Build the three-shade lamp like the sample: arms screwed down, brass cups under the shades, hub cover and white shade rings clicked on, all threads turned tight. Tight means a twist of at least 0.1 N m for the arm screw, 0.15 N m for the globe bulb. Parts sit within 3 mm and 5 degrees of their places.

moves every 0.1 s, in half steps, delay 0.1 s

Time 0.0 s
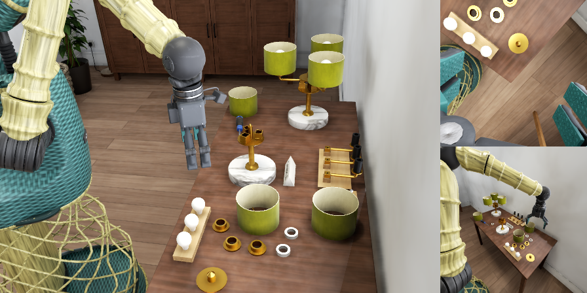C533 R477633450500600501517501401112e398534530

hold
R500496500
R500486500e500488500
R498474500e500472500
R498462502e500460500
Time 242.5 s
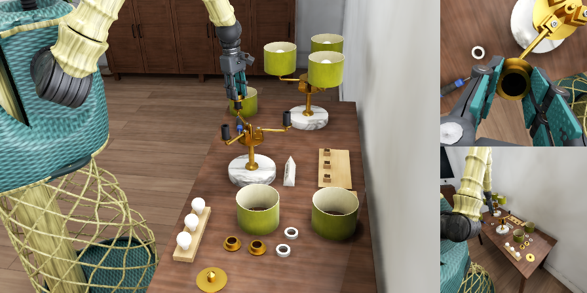C533 R505665598507600494426501432035e462509545

R498530500
R500536502
R498534500
R498522500
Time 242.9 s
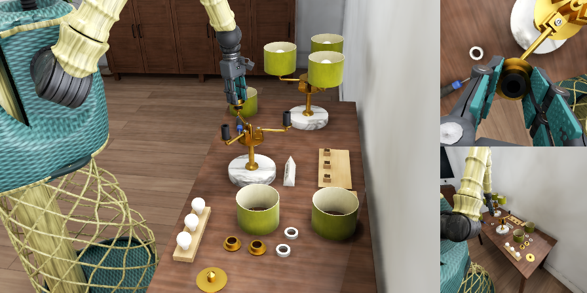C533 R505671598507600494427501432035e464511549

R498510500
hold
hold
R498500500500500500514
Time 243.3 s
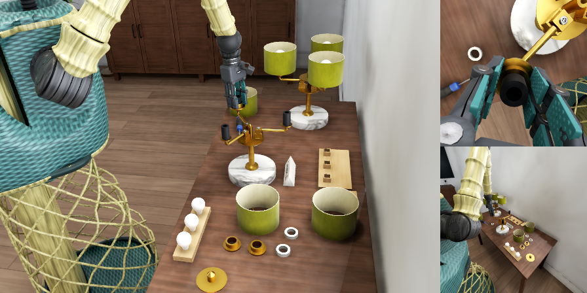C533 R505674598507600494426501432035e465513552

hold
hold
hold
R500496500
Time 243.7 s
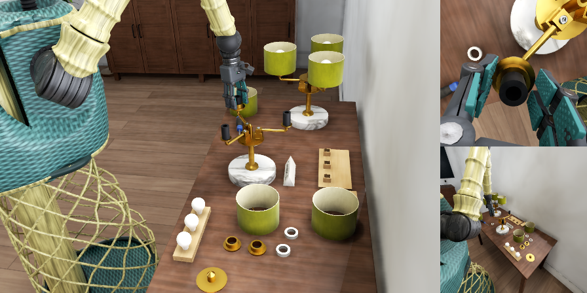C533 R505674598507600494427501432050e465513552

R500482500e498492482
R500464500e492484468
R500442492500498500500
R500430482500494500500
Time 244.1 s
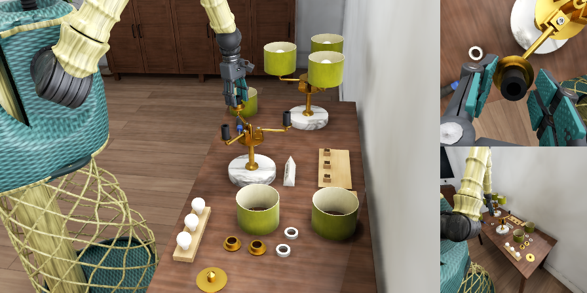C533 R505670598507600494426501432050e464511548

R502442460500484502500
R502464434500472502500e504480404
R504488410502462502500
R506500396502458502500
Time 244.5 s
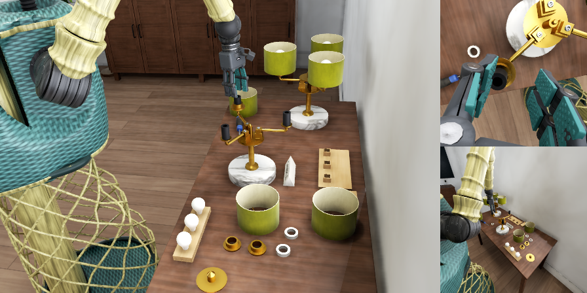C533 R505658589507600495435501424050e461505532

R504506392500456502500e518506378
R504506392500454502500e516512372
R504512392500454502500e510518376
R504516394500456502500e506524380
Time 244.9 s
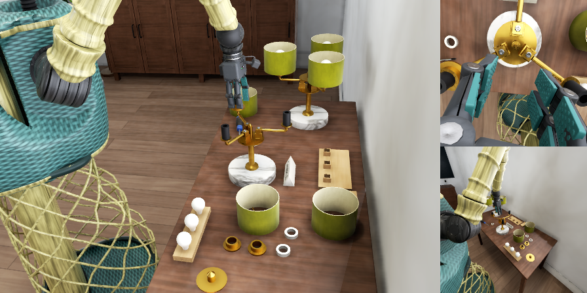C533 R506659566507600499464501407049e464505505

R504526400498458502500e510532392
R504536404498460502500
R504548404498460502500
R504552404498460502500e510546410
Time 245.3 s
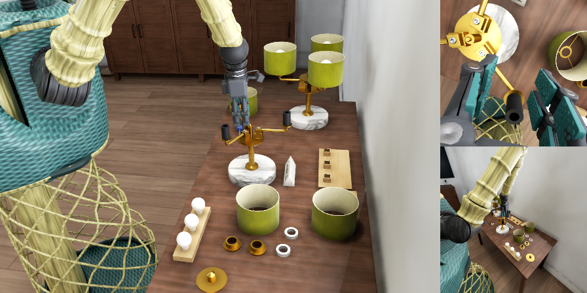C533 R508664544506600501495501400049e466512480

R506552404498460502500e508550408
R506552402498460502500e502550410
R506552402498458500500e498550416
R504552402498458500500e492550418
